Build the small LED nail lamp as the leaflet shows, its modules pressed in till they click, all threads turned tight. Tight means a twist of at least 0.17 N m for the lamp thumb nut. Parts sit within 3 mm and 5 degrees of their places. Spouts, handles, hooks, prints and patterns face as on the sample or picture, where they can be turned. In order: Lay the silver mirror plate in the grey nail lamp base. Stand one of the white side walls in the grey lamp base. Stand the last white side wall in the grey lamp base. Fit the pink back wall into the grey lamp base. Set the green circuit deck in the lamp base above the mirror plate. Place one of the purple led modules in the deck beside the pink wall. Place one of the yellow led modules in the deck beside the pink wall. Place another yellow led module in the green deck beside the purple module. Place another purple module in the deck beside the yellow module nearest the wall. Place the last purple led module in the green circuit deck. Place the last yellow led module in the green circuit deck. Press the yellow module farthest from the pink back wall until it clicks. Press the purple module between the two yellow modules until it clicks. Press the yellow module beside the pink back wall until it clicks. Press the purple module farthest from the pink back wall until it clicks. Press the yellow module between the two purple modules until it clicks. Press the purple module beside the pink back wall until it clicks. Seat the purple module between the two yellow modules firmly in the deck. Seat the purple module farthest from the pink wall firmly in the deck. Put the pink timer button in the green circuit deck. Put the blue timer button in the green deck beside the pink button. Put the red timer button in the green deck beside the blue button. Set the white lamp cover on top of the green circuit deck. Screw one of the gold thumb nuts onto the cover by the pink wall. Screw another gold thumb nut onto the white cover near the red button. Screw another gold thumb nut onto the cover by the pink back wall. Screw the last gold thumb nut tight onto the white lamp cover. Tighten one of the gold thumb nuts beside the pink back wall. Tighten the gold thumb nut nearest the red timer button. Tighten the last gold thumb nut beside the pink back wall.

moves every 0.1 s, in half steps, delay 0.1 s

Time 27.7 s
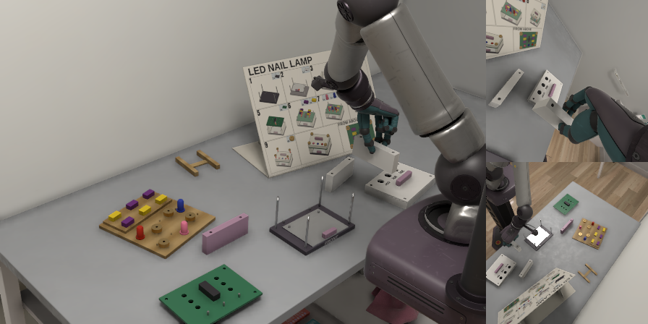C529 R584677590518597482574499568015t515531624i524560625m506561625r490542556l478542551e555568514

R382490410e498490431
R381496408498502500500
R381500408
R382508410
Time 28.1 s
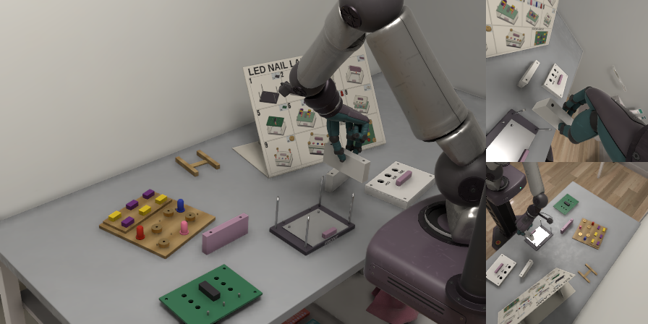C529 R564676575518597481574499567015t515531624i524560625m506561625r490542556l478542551e554566501

R382514410
R389520416
R401526424
R422528438
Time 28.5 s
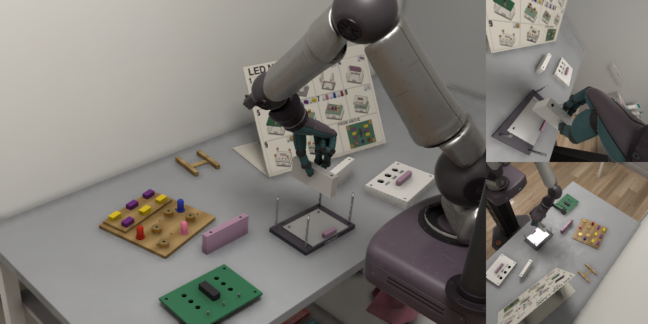C529 R547678563518597481574499567015t515531624i524560625m506561625r490542556l478542551e550569493

R446530456
R466524472
hold
hold
